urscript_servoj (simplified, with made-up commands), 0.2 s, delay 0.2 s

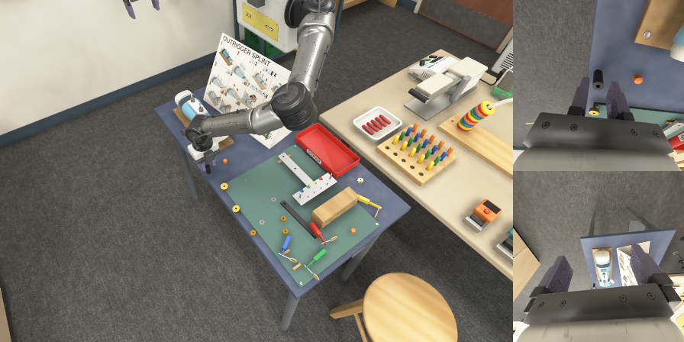R joints 132 74 -122 127 -76 91 -41, 380 -360 341, 0 0 -100, -100 -1 0, 94. L joints 82 39 -112 94 81 -63 -36, 521 219 48, 0 0 -100, -100 7 0, 30. Torso joints 358. Base. Camera 817 871 927, -38 -46 -80, -77 64 -1
right: servoj([2.3014, 1.2965, -2.1243, 2.2130, -1.3314, 1.5862, -0.7166])
right: rq_move(0)
left: servoj([1.4240, 0.6866, -1.9554, 1.6442, 1.4069, -1.1063, -0.6272])
left: rq_move(174)
set_torso([0.358])
set_base([0.000, 0.000, 0.0000])

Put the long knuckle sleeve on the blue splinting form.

right: servoj([2.3022, 1.2964, -2.1238, 2.2126, -1.3305, 1.5870, -0.7169])
left: servoj([1.3956, 0.6619, -1.9822, 1.6009, 1.3951, -1.0600, -0.6318])
